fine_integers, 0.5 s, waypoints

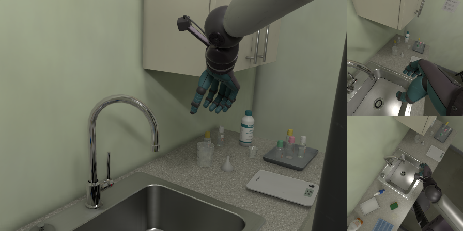R 178 634 1277, -18 35 -92, 93 37 -4, 56, tips 15 13 125, 21 83 126, 4 85 125, -12 86 122, -27 88 109. Camera -319 47 1477, 55 78 -28, 82 -57 4
17830,63379,127671,-15711,-22834,-2701,5618,1487,1303,12452,2101,8337,12579,402,8505,12520,-1246,8634,12177,-2744,8762,10908

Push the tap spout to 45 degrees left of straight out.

16757,73655,122325,-12806,-22554,-3896,6204,1453,819,12449,2098,8498,12574,401,8577,12542,-1249,8613,12176,-2746,8747,10902
